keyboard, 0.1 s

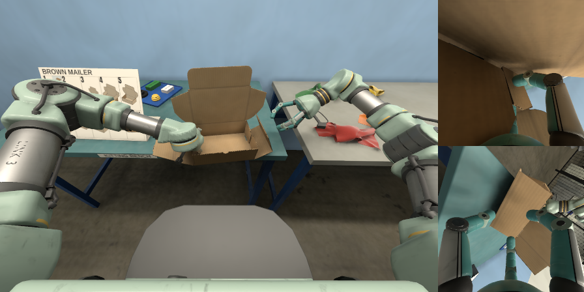R 244 376 471, -76 65 -9, -64 -76 -8, 62, tips 0 -39 147, 34 19 147, -34 19 147. L -108 464 456, -3 75 66, -100 0 -5, 0, tips 0 11 132, 3 -4 132, -7 -4 131. Base. Head 0 47. Camera 487, 0 73 68, 100 0 0

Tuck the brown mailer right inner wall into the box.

L> z14
